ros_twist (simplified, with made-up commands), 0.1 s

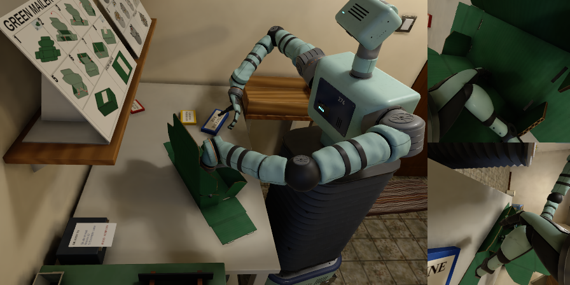R 351 -309 94, 67 11 -74, -16 99 0, 81, tips 13 -11 103, 18 90 104, 3 90 105. L 553 13 34, 17 49 -86, -20 87 45, 81, tips 12 31 89, 18 -110 90, 4 -111 91. Base. Camera 776 648 824, -29 -72 -64, -95 31 8

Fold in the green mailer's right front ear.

right_twist: {linear: {x: 0.083, y: 0.023, z: -0.088}, angular: {x: 0.00, y: 0.06, z: 0.00}}
right_gripper: {position: 0.081}
right_thumb: {thumb_x: 0.000, thumb_y: 0.000, thumb_z: 0.000}
right_index: {index_x: 0.000, index_y: 0.000, index_z: 0.000}
right_middle: {middle_x: 0.000, middle_y: 0.000, middle_z: 0.000}
left_twist: {linear: {x: 0.000, y: 0.000, z: 0.000}, angular: {x: 0.00, y: 0.00, z: 0.00}}
left_gripper: {position: 0.081}
left_thumb: {thumb_x: 0.000, thumb_y: 0.000, thumb_z: 0.000}
left_index: {index_x: 0.000, index_y: 0.000, index_z: 0.000}
left_middle: {middle_x: 0.000, middle_y: 0.000, middle_z: 0.000}
cmd_vel: {linear: {x: 0.000, y: 0.000}, angular: {z: 0.00}}
